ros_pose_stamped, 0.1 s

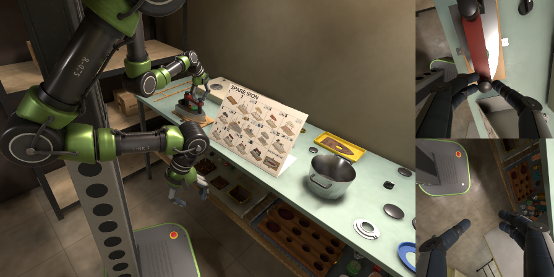R 161 -217 152, 31 1 -95, 95 4 31, 49, tips 0 -34 146, 12 32 147, -12 32 147. L 388 452 145, -1 0 -100, 99 14 -1, 22, tips 0 21 145, 12 -18 146, -12 -19 147. Base. Camera 13 -731 775, 28 76 -59, 95 -31 4
right_pose: {position: {x: 0.1610, y: -0.2169, z: 0.1519}, orientation: {x: 0.684, y: 0.712, z: 0.111, w: 0.109}}
right_gripper: {position: 0.0493}
right_thumb: {thumb_x: 0.0000, thumb_y: -0.0339, thumb_z: 0.1458}
right_index: {index_x: 0.0115, index_y: 0.0325, index_z: 0.1467}
right_middle: {middle_x: -0.0115, middle_y: 0.0325, middle_z: 0.1467}
left_pose: {position: {x: 0.3882, y: 0.4523, z: 0.1446}, orientation: {x: -0.654, y: -0.756, z: 0.004, w: 0.004}}
left_gripper: {position: 0.0225}
left_thumb: {thumb_x: 0.0000, thumb_y: 0.0213, thumb_z: 0.1452}
left_index: {index_x: 0.0115, index_y: -0.0178, index_z: 0.1462}
left_middle: {middle_x: -0.0115, middle_y: -0.0187, middle_z: 0.1466}
base: {forward: 0.0000, left: 0.0000, turn_left: 0.000}

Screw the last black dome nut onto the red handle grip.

right_pose: {position: {x: 0.1609, y: -0.2168, z: 0.1519}, orientation: {x: 0.684, y: 0.712, z: 0.111, w: 0.109}}
right_gripper: {position: 0.0495}
right_thumb: {thumb_x: 0.0000, thumb_y: -0.0342, thumb_z: 0.1459}
right_index: {index_x: 0.0115, index_y: 0.0328, index_z: 0.1467}
right_middle: {middle_x: -0.0115, middle_y: 0.0328, middle_z: 0.1467}
left_pose: {position: {x: 0.3895, y: 0.4522, z: 0.1453}, orientation: {x: -0.513, y: -0.859, z: -0.001, w: 0.001}}
left_gripper: {position: 0.0193}
left_thumb: {thumb_x: 0.0000, thumb_y: 0.0231, thumb_z: 0.1452}
left_index: {index_x: 0.0115, index_y: -0.0138, index_z: 0.1462}
left_middle: {middle_x: -0.0115, middle_y: -0.0137, middle_z: 0.1467}
base: {forward: 0.0000, left: 0.0002, turn_left: 0.000}
